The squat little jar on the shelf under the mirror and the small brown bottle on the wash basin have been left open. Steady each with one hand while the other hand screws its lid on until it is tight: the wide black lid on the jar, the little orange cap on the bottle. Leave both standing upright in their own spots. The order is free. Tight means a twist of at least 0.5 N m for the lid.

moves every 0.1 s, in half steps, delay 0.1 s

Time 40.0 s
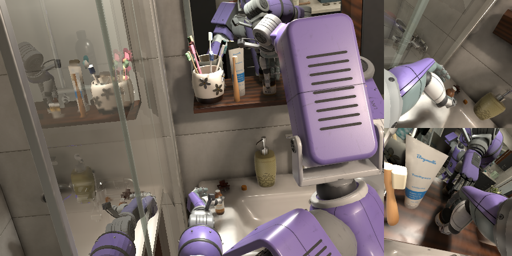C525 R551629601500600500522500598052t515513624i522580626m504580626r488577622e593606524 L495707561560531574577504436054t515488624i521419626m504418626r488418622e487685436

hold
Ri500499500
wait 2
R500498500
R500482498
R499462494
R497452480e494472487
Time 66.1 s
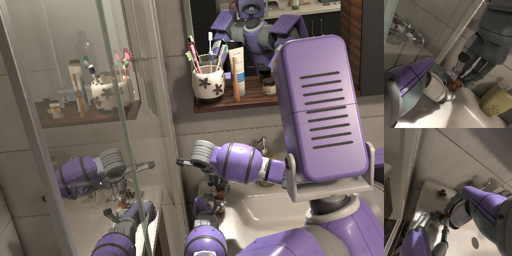C525 R498708569500600500539500592015t515532624i521559625m504566626r488557622e558673519 L498719569560533573575506435025t515476624i523435625m504435625r488439621e491688446

Ri499511500m500503499r500509500
Ri500505500m500499500r500507500
Ri501500500
Ri500498500
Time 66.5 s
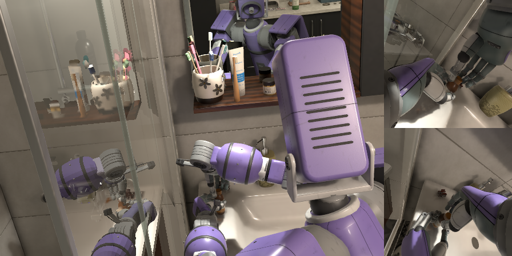C525 R498709569500600500539500592029t515526624i521570625m504569625r488568622e558673519 L498719569560533573575506435025t516475624i523435626m504435625r488439621e491688446

R500500500500498500500
R504500497500486500500
R506500497500472500500 Lt503462484i497522491r500504499
R506500499500458500500
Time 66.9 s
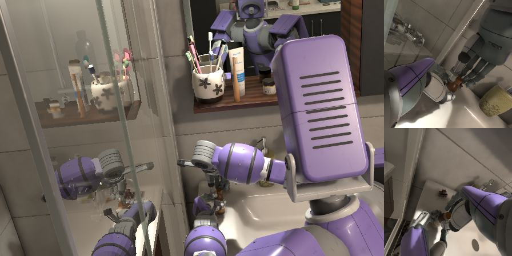C525 R498708569500600500535500593028t515525624i521568625m504568626r488569622e559673520 L498719569560533573575506435025t516475624i523435626m504435625r488439621e491688446

R502500500500448500500
R502502498498428500500e570504521
R502500500498408500500
R504500499498398500500
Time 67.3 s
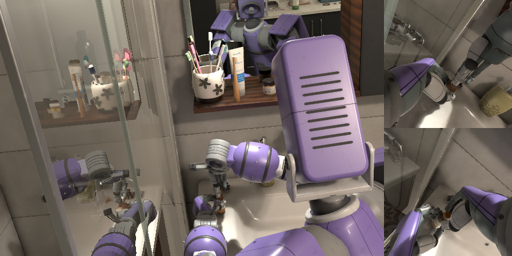C525 R499709569501600500490500599028t515525624i521568625m504568626r488569622e571676523 L498719569560533573575506435025t516475624i519435625m504435625r488440621e491688446

R502498500498396500500 L500504500
R502500500498400502500
R503500504498398502500
R503500504498396502500
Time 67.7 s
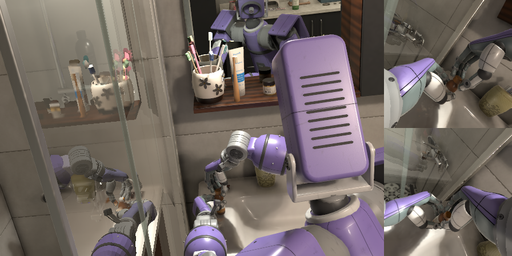C525 R499709568501600500426501567028t515525624i521568625m504568626r488569622e585674526 L498719569560533573575507435025t516475624i519435625m504435625r488440621e491688446

R501498504498400502500
R500496502498416502500
R500498502498436502500 Lt501462484
R498498502500464502500
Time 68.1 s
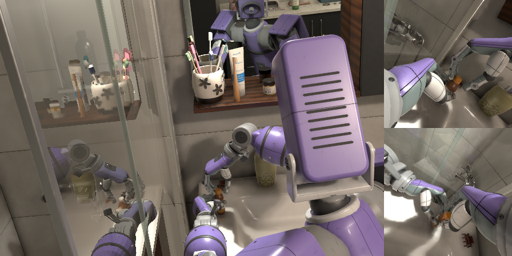C525 R500708569501600500400501508028t515525624i521568625m504568626r488569622e584671527 L498719569560533573575507435025t516475624i519435625m504435625r488440621e491688446

R498500500500486502500
hold
hold
R500502502500502498500
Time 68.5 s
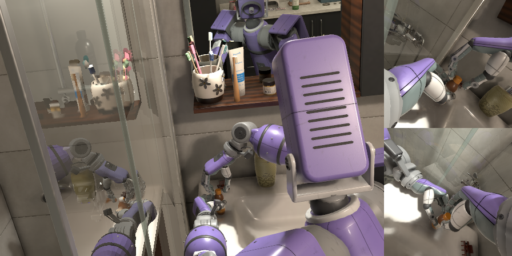C525 R500708569500600500400500497028t515525624i521568625m504568626r488569622e580670527 L498719569560533573575507435025t516475624i519435625m504435625r488440621e491688446

hold
hold
R500500502t500502500i500498500m500497500r500497500
R501500504t500504500i500496500m500494500r500494500
R501500504t500504500i500496500
